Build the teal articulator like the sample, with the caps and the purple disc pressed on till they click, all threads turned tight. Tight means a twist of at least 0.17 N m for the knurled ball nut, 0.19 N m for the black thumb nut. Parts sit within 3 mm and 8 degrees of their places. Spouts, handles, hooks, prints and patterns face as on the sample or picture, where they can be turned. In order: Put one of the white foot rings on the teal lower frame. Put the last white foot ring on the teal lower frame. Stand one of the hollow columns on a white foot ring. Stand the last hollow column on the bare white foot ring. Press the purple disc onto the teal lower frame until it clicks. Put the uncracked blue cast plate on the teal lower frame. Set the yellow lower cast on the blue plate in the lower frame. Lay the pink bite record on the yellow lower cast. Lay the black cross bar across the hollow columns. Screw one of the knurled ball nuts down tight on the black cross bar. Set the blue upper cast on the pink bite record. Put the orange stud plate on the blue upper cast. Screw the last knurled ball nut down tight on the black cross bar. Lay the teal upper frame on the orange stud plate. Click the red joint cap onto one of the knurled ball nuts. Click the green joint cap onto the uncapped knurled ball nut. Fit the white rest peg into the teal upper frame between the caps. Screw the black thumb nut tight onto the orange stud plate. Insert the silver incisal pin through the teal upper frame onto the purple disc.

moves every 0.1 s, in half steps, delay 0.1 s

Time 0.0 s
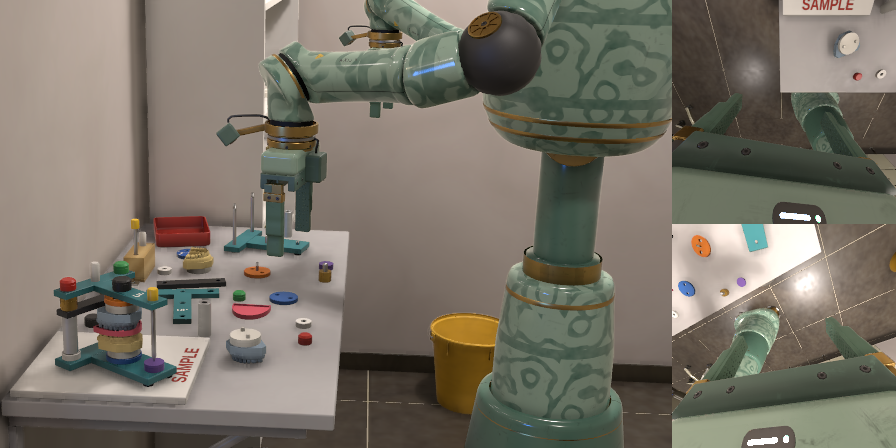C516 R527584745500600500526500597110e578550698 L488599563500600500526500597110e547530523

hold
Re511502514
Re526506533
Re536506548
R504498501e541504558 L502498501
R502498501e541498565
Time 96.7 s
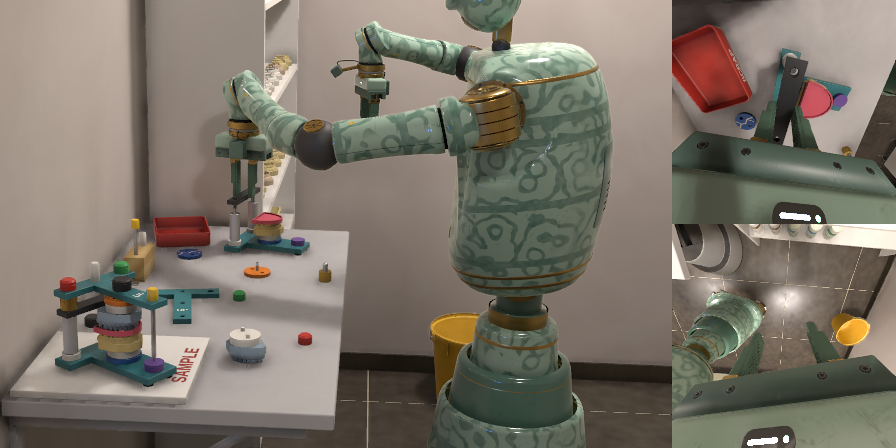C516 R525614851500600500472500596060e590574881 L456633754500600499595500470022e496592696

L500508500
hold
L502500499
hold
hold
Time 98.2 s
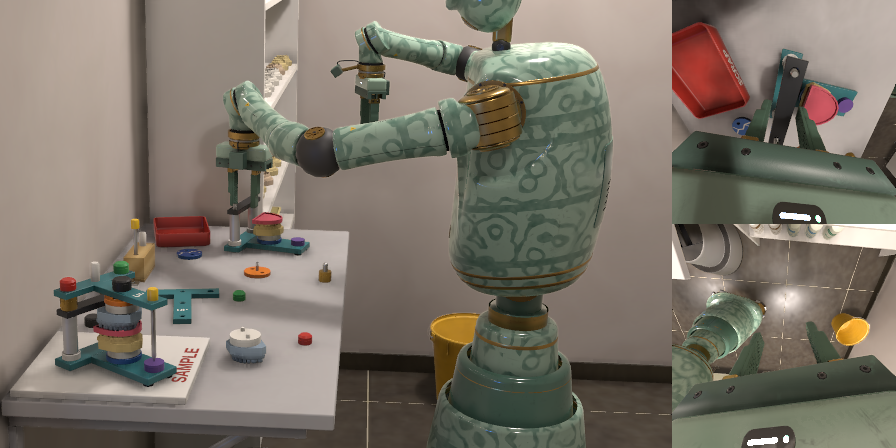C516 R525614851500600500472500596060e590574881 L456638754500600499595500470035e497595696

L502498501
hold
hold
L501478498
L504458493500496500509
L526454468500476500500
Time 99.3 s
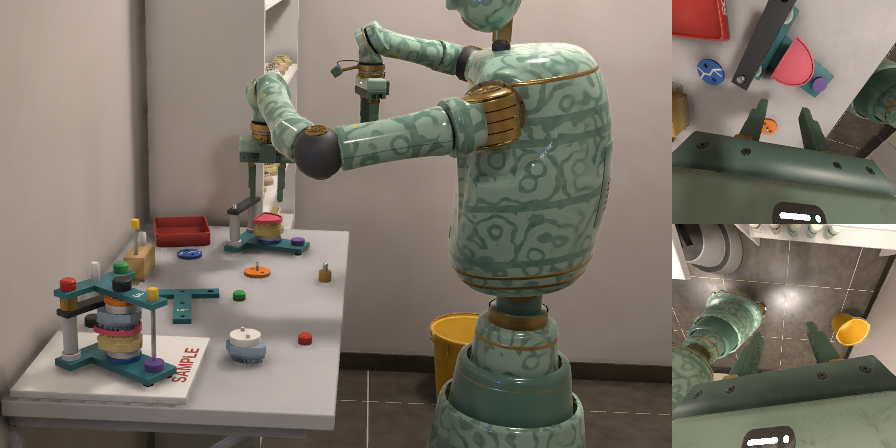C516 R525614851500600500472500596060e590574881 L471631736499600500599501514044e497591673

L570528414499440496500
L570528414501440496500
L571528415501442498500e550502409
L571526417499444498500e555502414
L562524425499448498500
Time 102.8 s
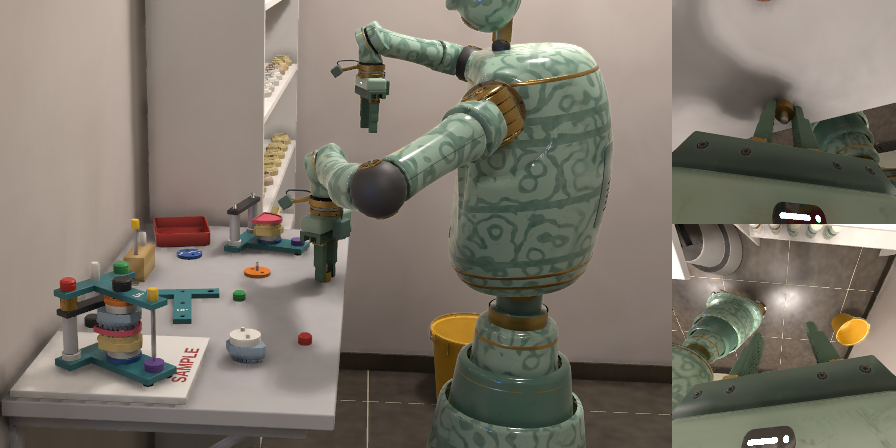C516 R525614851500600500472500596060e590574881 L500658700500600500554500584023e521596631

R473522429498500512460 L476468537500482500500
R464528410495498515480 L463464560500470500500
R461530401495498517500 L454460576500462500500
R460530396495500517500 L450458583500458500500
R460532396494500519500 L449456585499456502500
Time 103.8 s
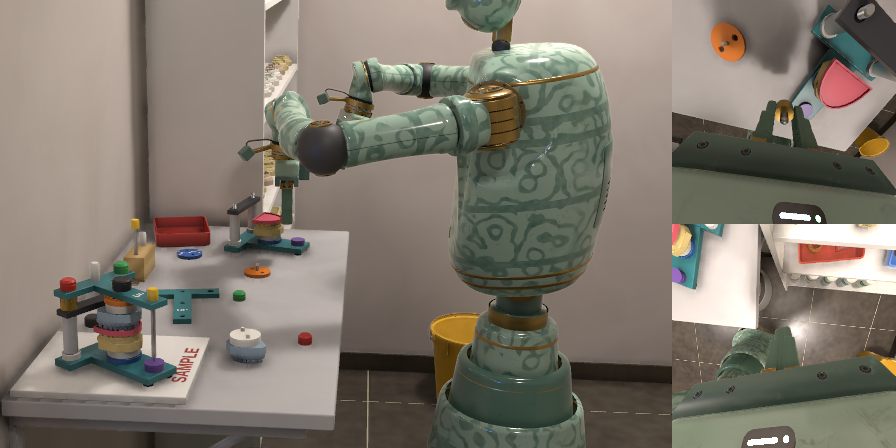C516 R506629803472596492471499596000e559585869 L478638736501600500493500600023e497586666

R460530396494498519500 L446462588501456502500e487474598
R463532395494498519500e442550428 L447464586501456502500
R463532395494500519500e448552422 L454468578501460502500
R462530397494500519500 L462472566501466502500
R460530396494498519500 L472478546501476502500
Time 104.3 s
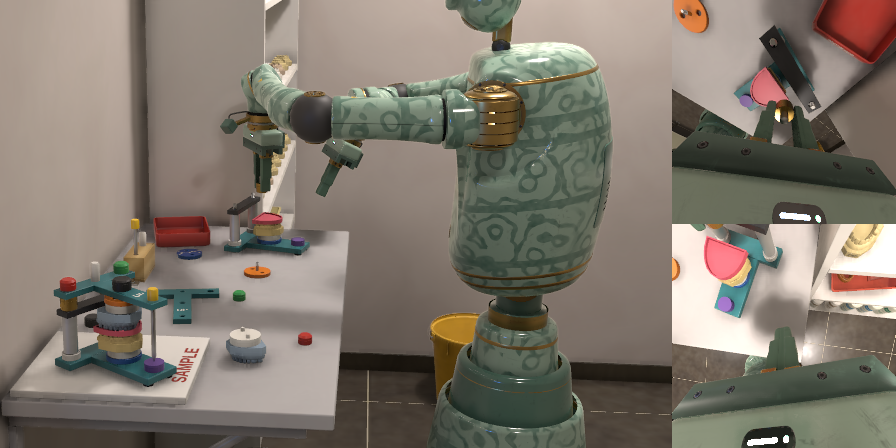C516 R496638774457589487471500596000e542597850 L464628759501600500454501589023e494578693

R462530397494498519500 L483486528502486501500
R466528406495498517500 L492494512502494501500
R470524420495500515500 L497498503
R479520444497500511500
R489514466
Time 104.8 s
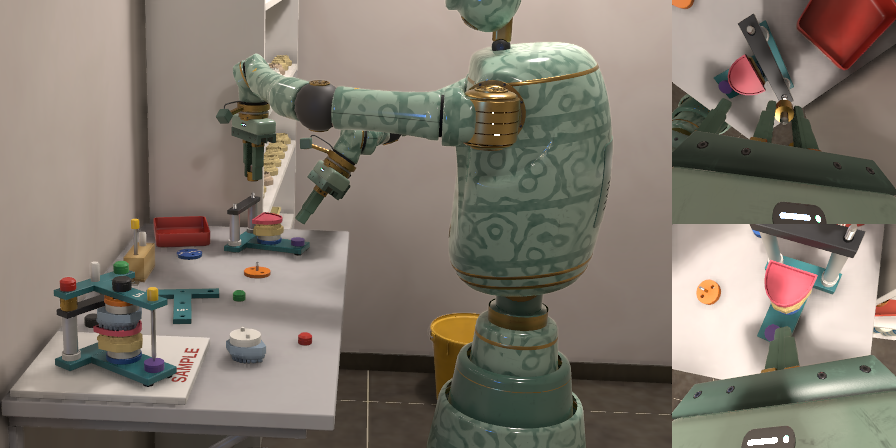C516 R486645748444581482470500595000e534607829 L460625766500600500443500582023e496575703

R496508486499500504500
hold
hold
hold
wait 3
R502508501
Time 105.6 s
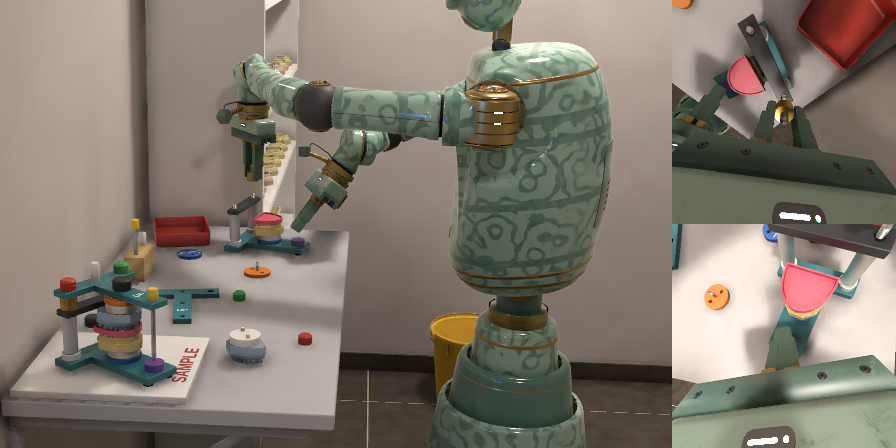C516 R484647744441579481470500595000e533609825 L460625766500600501443500582023e496575703

R502518501
R504520501 L502498501498498499500
R504516501
R502508501 L502498501500500500500
L501498498
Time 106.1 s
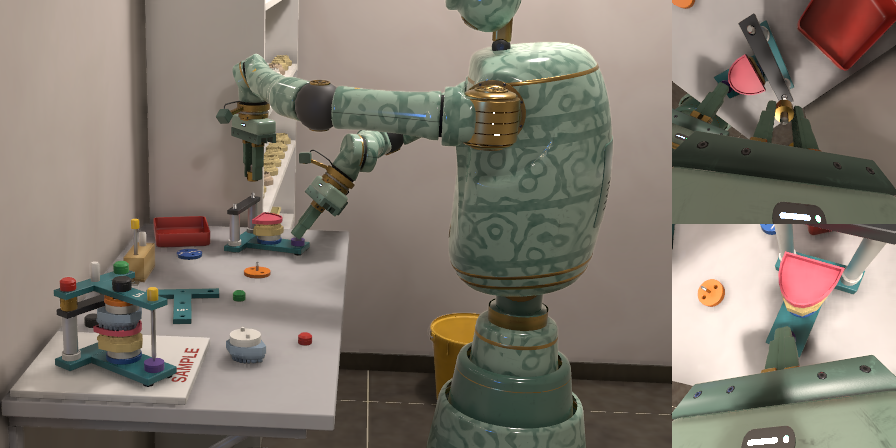C516 R485651744441579481470500595000e535611825 L460625766500600500442500582023e496575704

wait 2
R502504499
R502508499
hold
R502510501
hold
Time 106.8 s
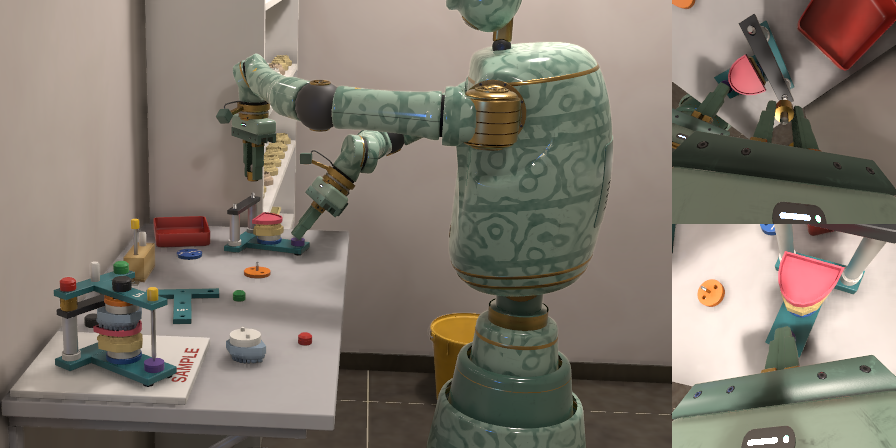C516 R485651744440578481470500595000e535611825 L460625766500600500442500582023e496575704

hold
L499516502
R502512499 L499532504
R502514499 L499534502
L500526500
L500518500
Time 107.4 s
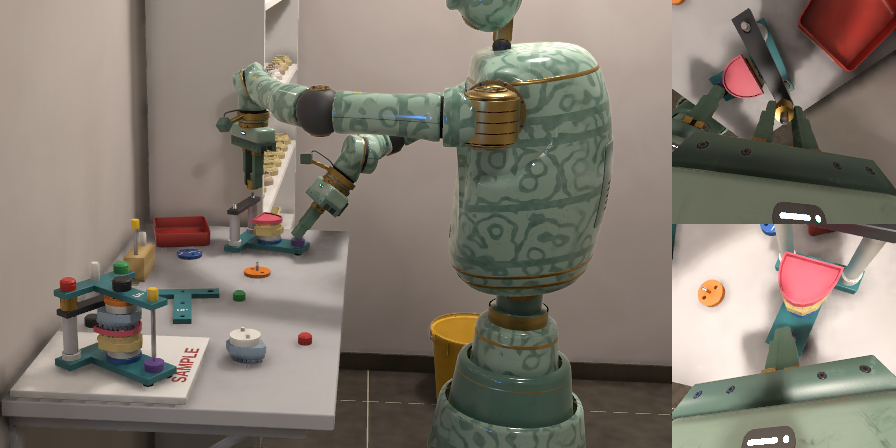C516 R485651744440578481470500595000e535612825 L460631767500600500442500582023e496578704

L500514500
L500510500
L500508500
L500508500
hold
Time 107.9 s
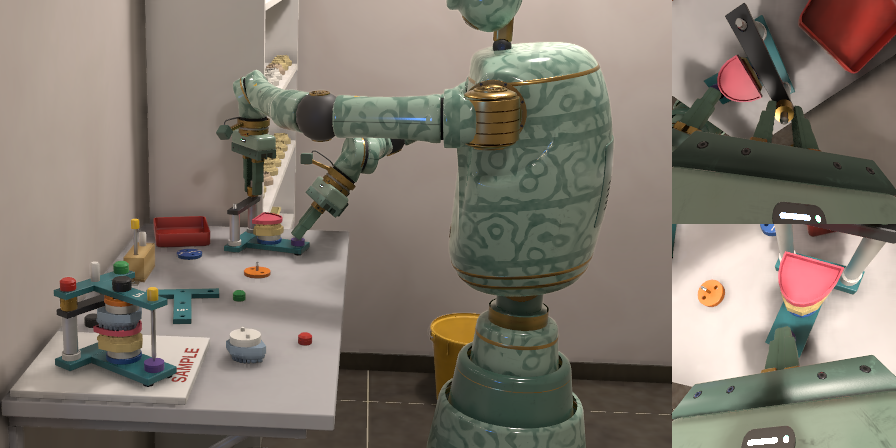C516 R485651744440578481470499595000e535612825 L460634767500600500442500582023e496580704

hold
L500506500500548500500
L500504500500596500500
L500504500500612500500
L500504500502614501500
L500504500502616501500
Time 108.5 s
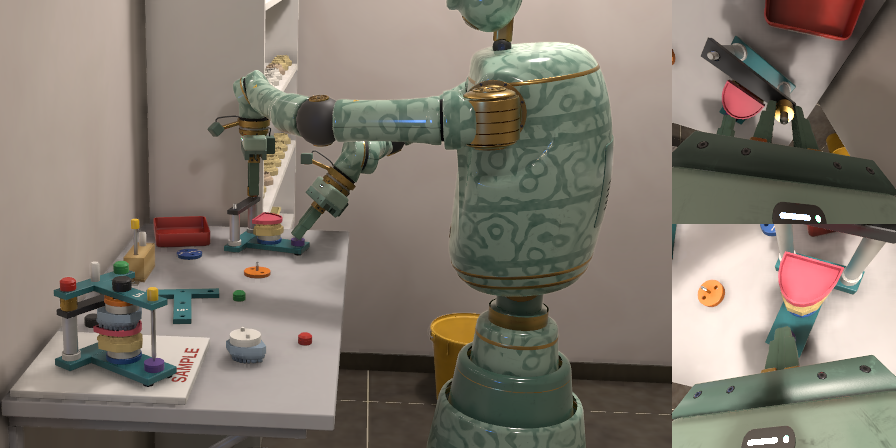C516 R485651744440578481470499595000e535612825 L460634767500600500494500600023e496583704

L500504500500616500500
L499504502500614500500
L499504502500614500500
L499504502501614498500
L499504502501616498500
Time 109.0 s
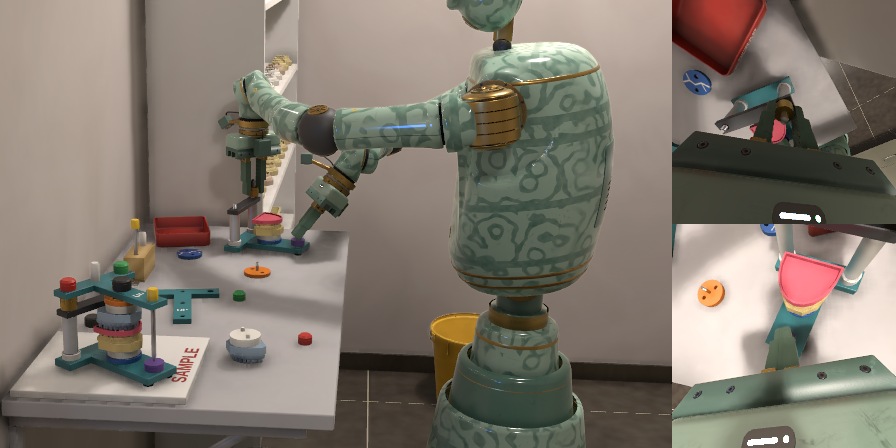C516 R485651744440578481470499595000e535612825 L460634766500600500585500553023e497588705

L499504502500616500500
L499504502501614498500
L499504502501614498500
L501504502500616500500
L501504502500616500500
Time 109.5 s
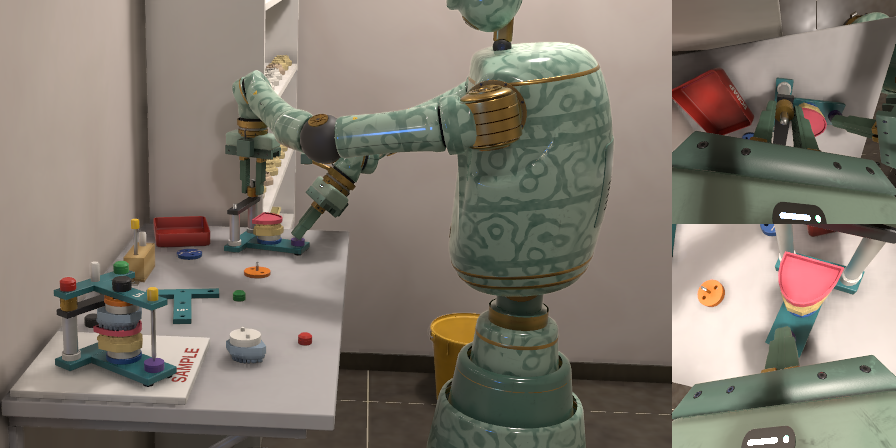C516 R485651744440578481470499595000e535612825 L460634766500600500587500451023e498592706

L501504502501616498500
L501504502501614498500
L501504502500614500500
L501504502500616500500
L501504502501616498500
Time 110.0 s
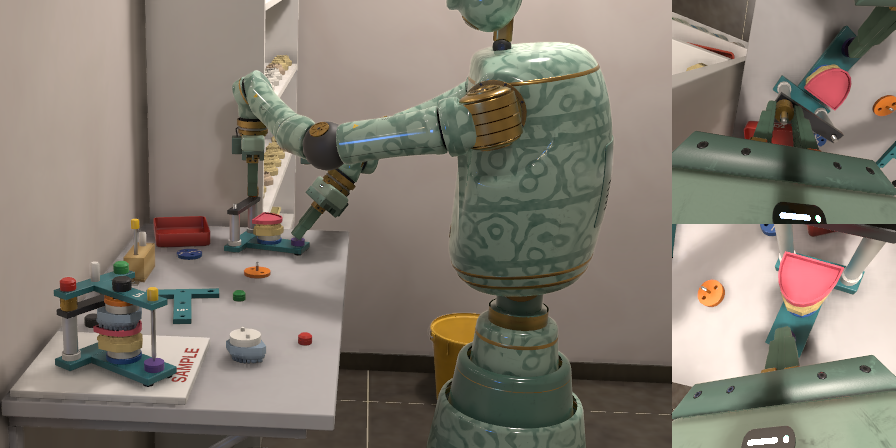C516 R485651744440578481470499595000e535612825 L460634766499600500498500400023e500595708

L501504502500614500500
L502504501500608500500
L502502501500576500500
L502500501500538500510
L500500500500516500509
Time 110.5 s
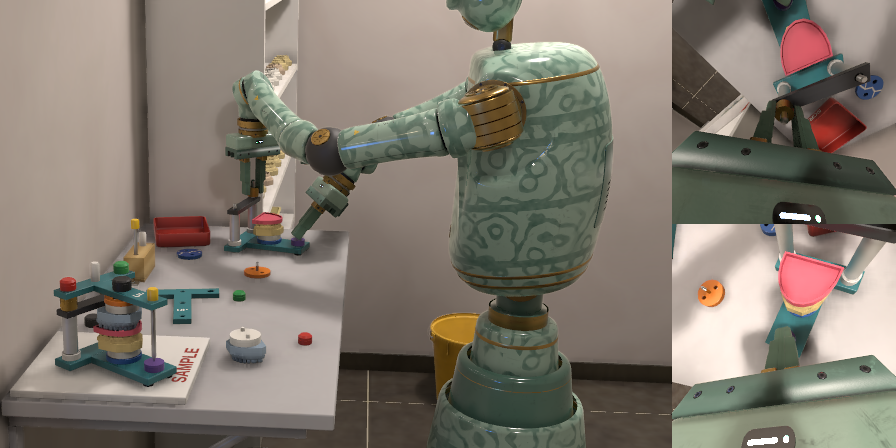C516 R485651744440578481470500595000e535612825 L460634767500600500417500444023e501598710

hold
L500498500
L500498500500492500500
L500500500500452500500
L500500500500408500500
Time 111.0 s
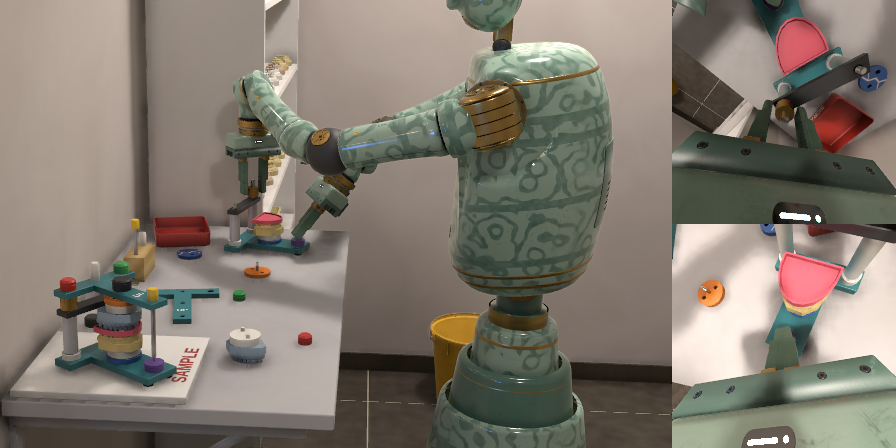C516 R485651744440578481470500595000e535612825 L460634767500600500415500448032e501598710

L498500499500388500500
L499500498501384498500
L501500498501384498500e495492496
L498500499500384500500
L500500500498384499500
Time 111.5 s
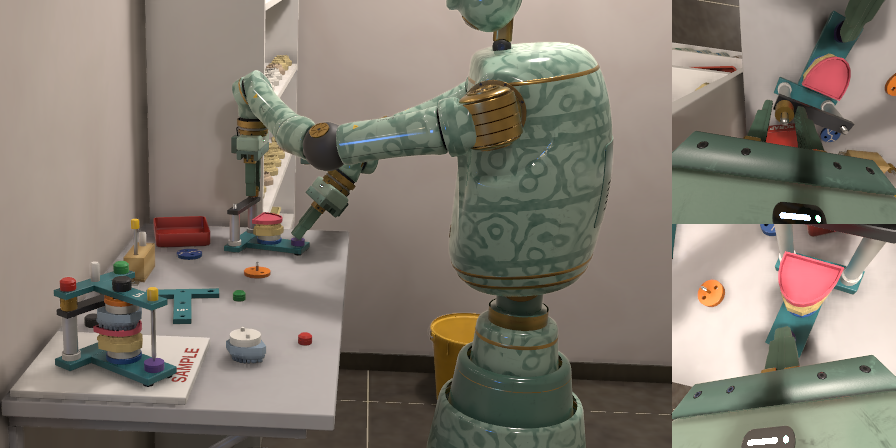C516 R485651744440578481470499595000e535612825 L460634767500600500497500400032e500595708

L501500498500384500500
L501500498500384500500
L500500500500384500500
L500500500500384500500
L500500500500384500500
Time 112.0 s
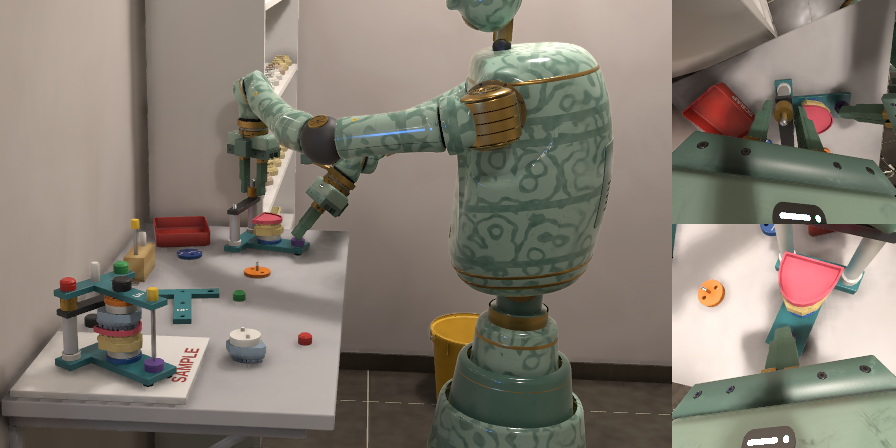C516 R485651744440578481470500595000e535612825 L460634767500600500588500452032e498591706

L501500498501384498500
L499500498501384498500
L500500500500384500500
L500500500500384500500
L500500500500384500500
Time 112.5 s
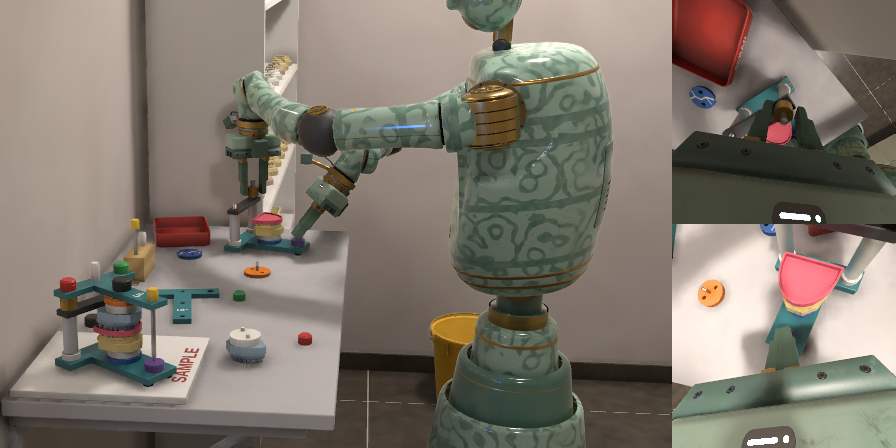C516 R485651744440578481470500595000e535612825 L460634767500600500583500556032e497587705

L498500499500386500500
L500500500500386500500
L500500500500384500500
L500500500500384500500
L498498499500390500500
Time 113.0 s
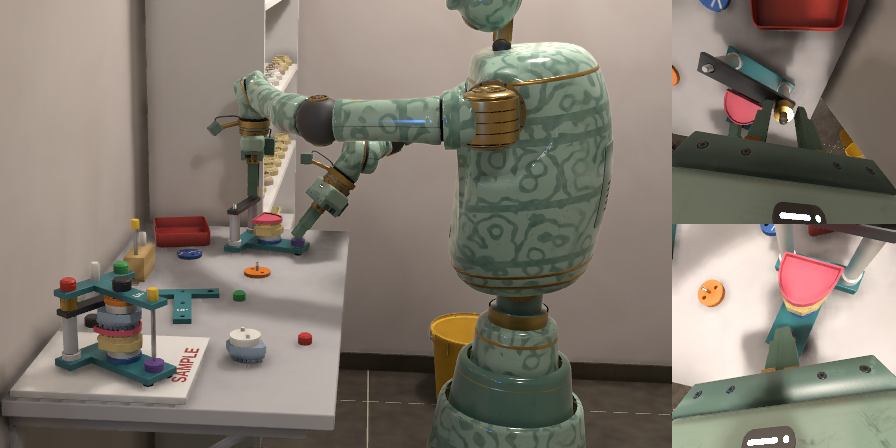C516 R485651744440578481470500595000e535612825 L460634767500600500488500599032e496582704

L500500500500426500500
L500500500500464500468
L500500500502486499500
hold
L501500498500500500500
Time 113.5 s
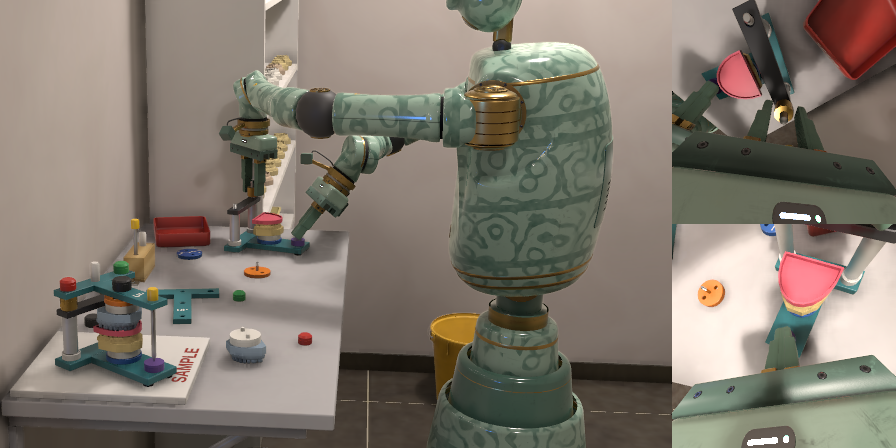C516 R485651744440578481470500595000e535612825 L460634767500600500435500576032e496579704

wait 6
L498502499
hold
hold
L499502498500550500500
L499504498498598499500
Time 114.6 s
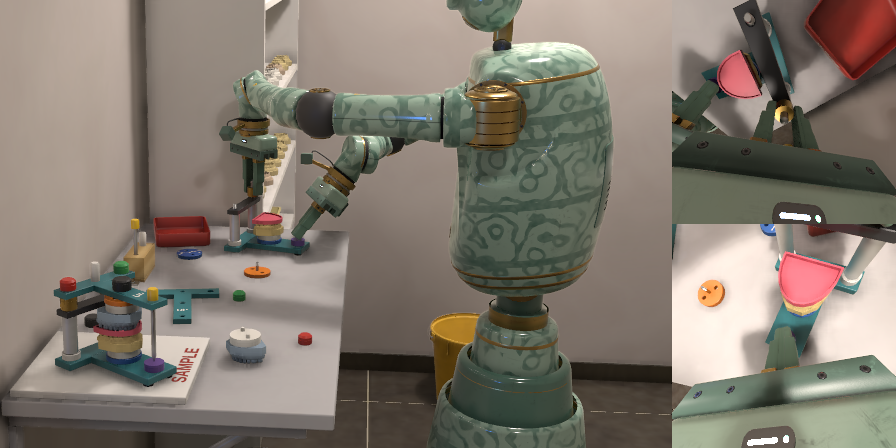C516 R485651744440578481470499595000e535612825 L460634767500600500435500576023e496579704

L499504498498614499500
L498504499500616500500
L498502499500616500500
L498502499500616500500
L498502499500618500500
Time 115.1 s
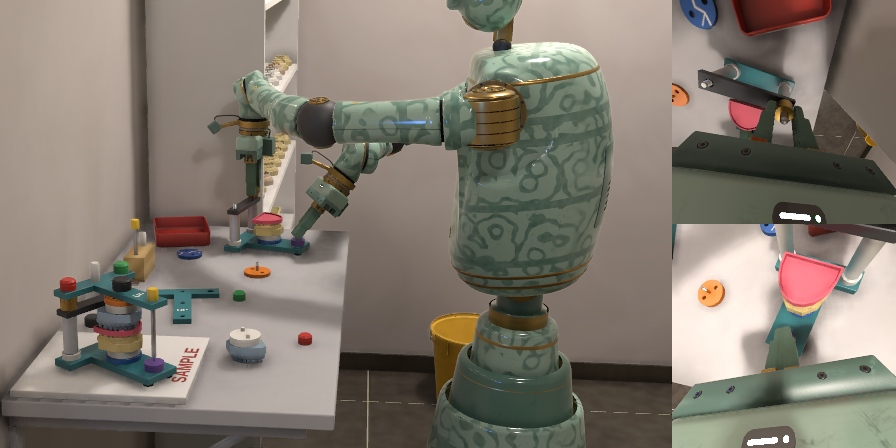C516 R485651744440578481470499595000e535612825 L460634766500600500529500596023e496584704

L498502501500618500500
L498502501502616501500
L498502501502616501500
L498502501500616500500
L499502502500616500500
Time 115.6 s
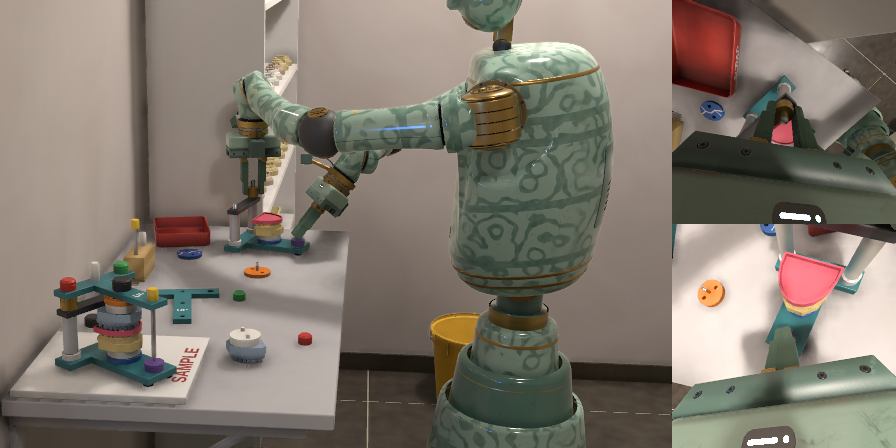C516 R485651744440578481470499595000e535612825 L460634766500600500598500517023e497589705

L499502502502618501500
L499502502502618501500
L499502502500616500500
L499502502500616500500
L499502502501616498500
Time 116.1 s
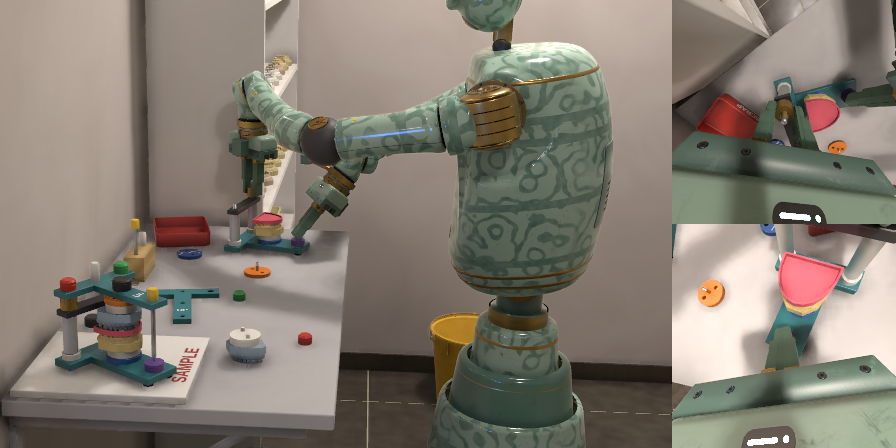C516 R485651744440578481470499595000e535612825 L460634766500600500560500420023e499593707

L501502502501616498500
L501502502500616500500
L501502502500616500500
L502502501501618498500
L500502500501610498500
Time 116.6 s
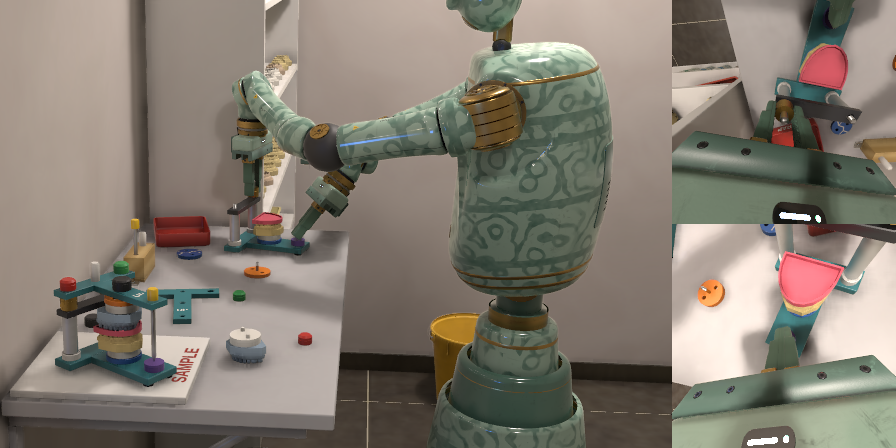C516 R485651744440578481470499595000e535612825 L460634767500600500457500410023e500596709

L500502500500576500500
L500502500500538500510
L500502500501514498509
hold
hold
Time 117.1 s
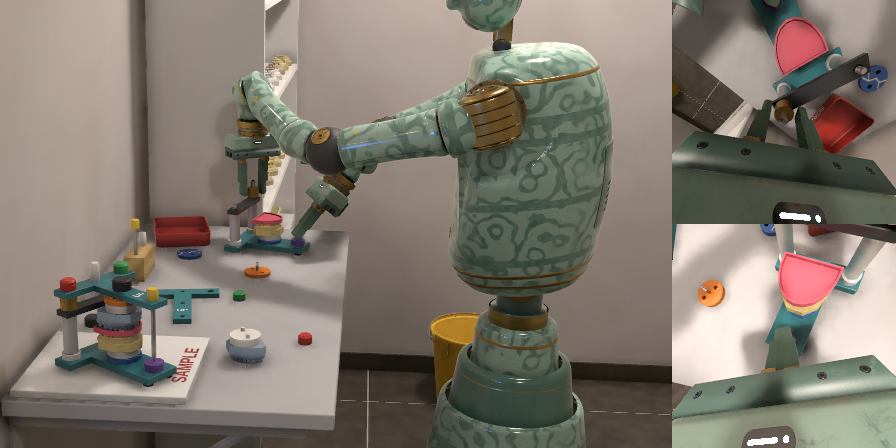C516 R485651744440578481470500595000e535612825 L460635767501600500414500450032e501598710

L500500500500490500500
L500500500500450500500
L498500499500408500500
L498498499499388502500e497494495
L500500500500384500500
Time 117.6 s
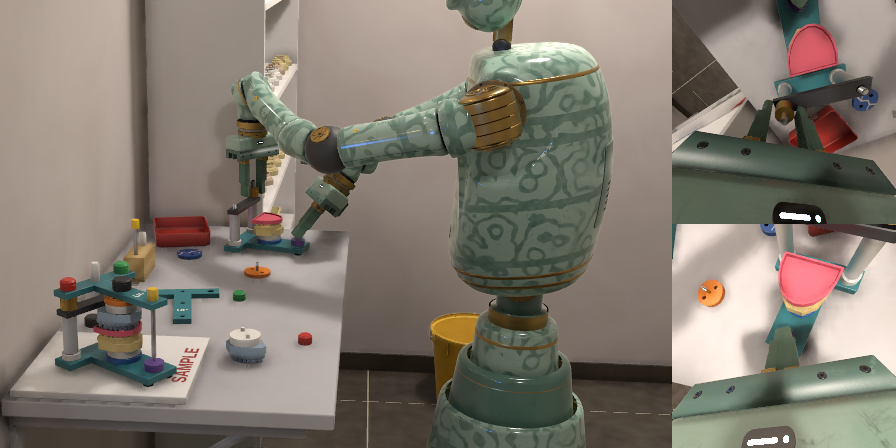C516 R485651744440578481470500595000e535612825 L460635767501600500437501422032e500597709

L501500498500384500500
L499500498500384500500
L498500499500384500500
L500500500500384500500
L501500498501384498500
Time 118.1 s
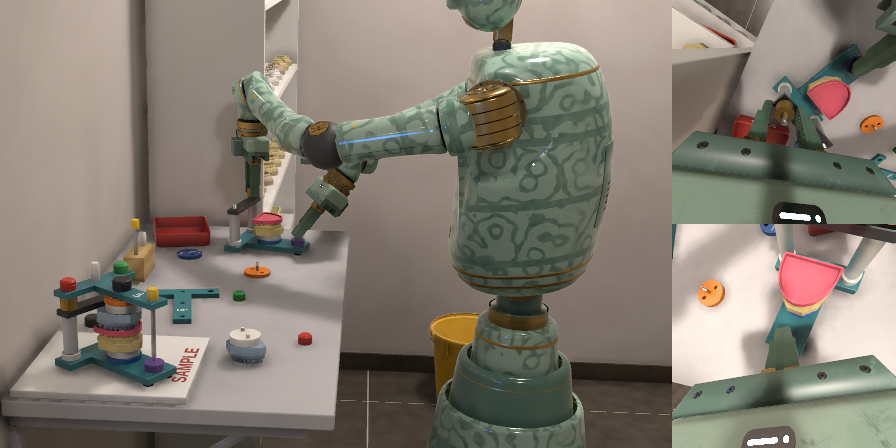C516 R485651744440578481470500595000e535612825 L460635767500600500540500409032e499594707

L501500498501384498500
L500500500500386500500
L500500500500386500500
L501500498500384500500
L501500498500384500500
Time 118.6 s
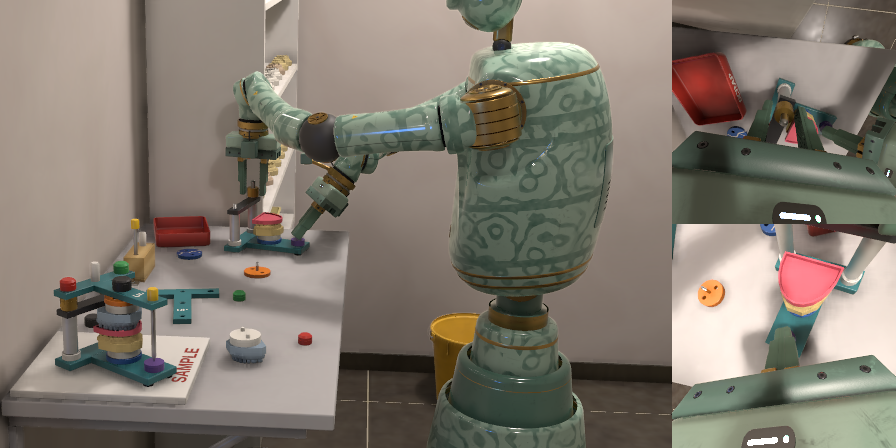C516 R485651744440578481470500595000e535612825 L460635767499600500600501493032e498590705

L498498499500384500500
L500500500501384498500
L500500500501384498500
L500500500500384500500
L500500500500384500500
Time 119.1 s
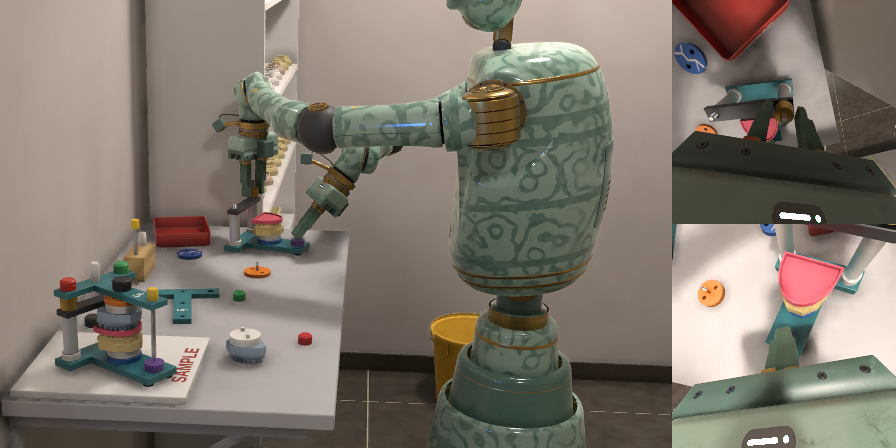C516 R485651744440578481470500595000e535612825 L460635766500600500551500586032e497585704

L500500500500386500500
L498500499500386500500
L500500500500392500500
L500498500500424500500
L500500500500462500468
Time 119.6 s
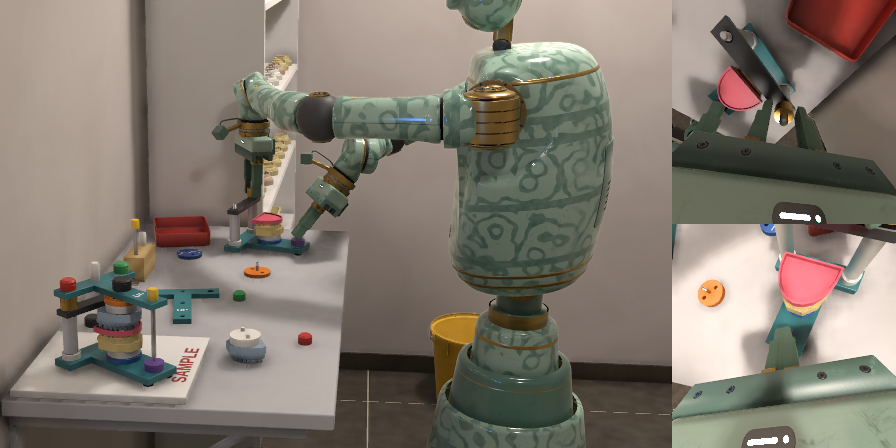C516 R485651744440578481470500595000e535612825 L460635767500600499449500586032e496580704

L500500500500486500500
hold
hold
hold
hold
L500498500502550499500
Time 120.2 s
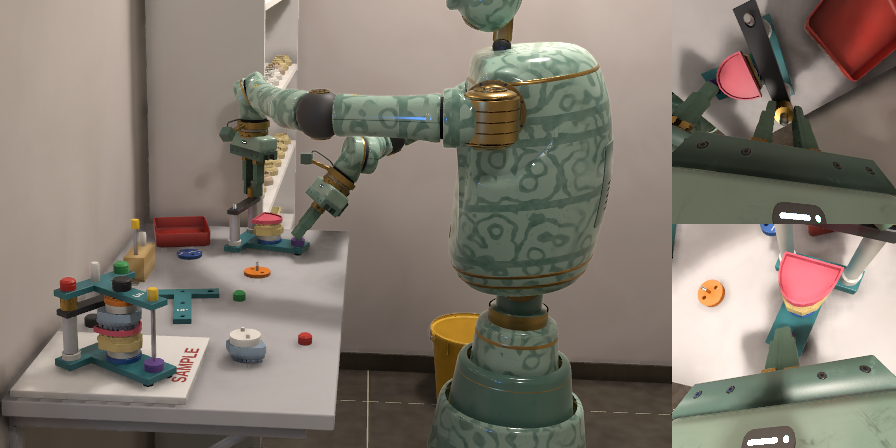C516 R485651744440578481470500595000e535612825 L460635767500600499435500576023e496579704

L502496501502598499500
L502496501502614499500
L500496500502614499500
L501496498501616498500
L500496500501616498500
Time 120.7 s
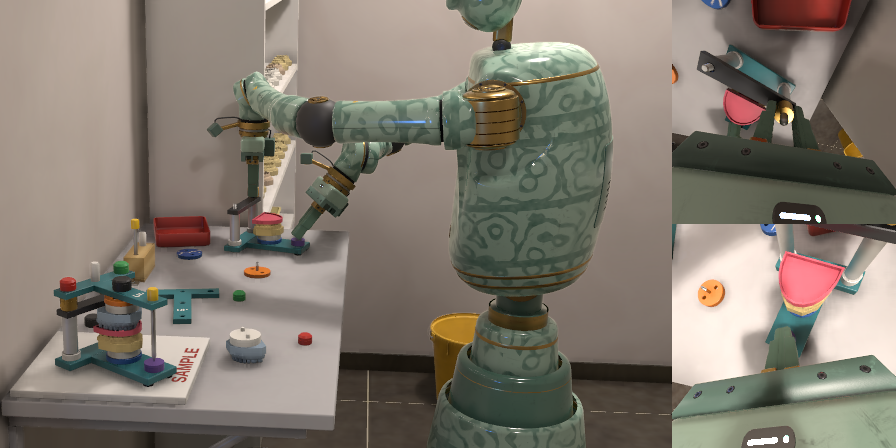C516 R485651744440578481470500595000e535612825 L460635767500600500509500600023e496583704

L500496500501616498500
L500496500501616498500
L500496500501616498500
L498496499501616498500
L498496499501616498500
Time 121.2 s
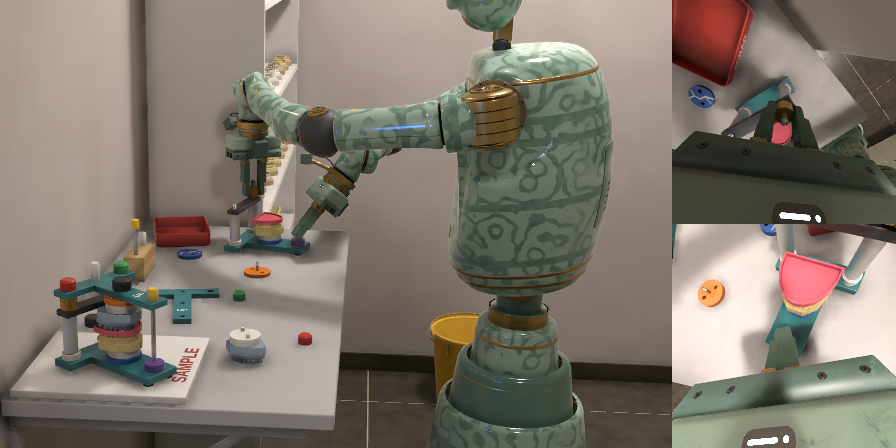C516 R485651744440578481470500595000e535612825 L460635766500600499593500538023e497588705

L498496499501616498500
L498496499501614498500
L500496500501614498500
L500496500500616500500
L500496500500616500500
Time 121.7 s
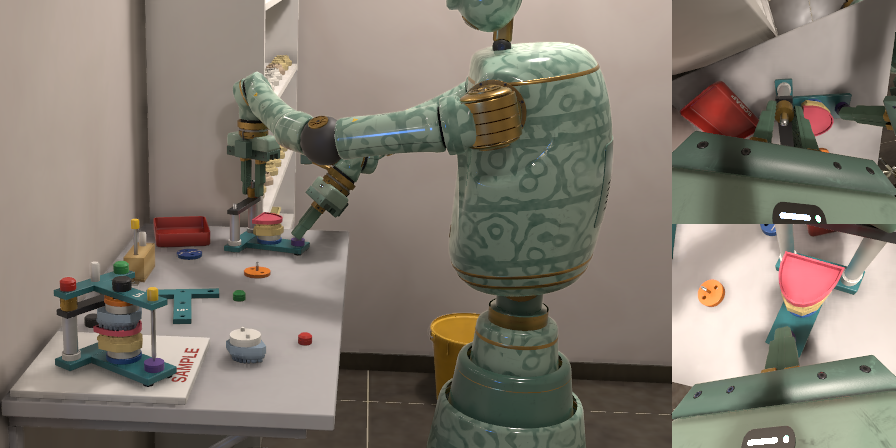C516 R485651744440578481470500595000e535612825 L460635766500600499576500435023e499593707

L500496500500616500500
L500496500500616500500
L500496500500616500500
L500496500500616500500
L499496502500616500500
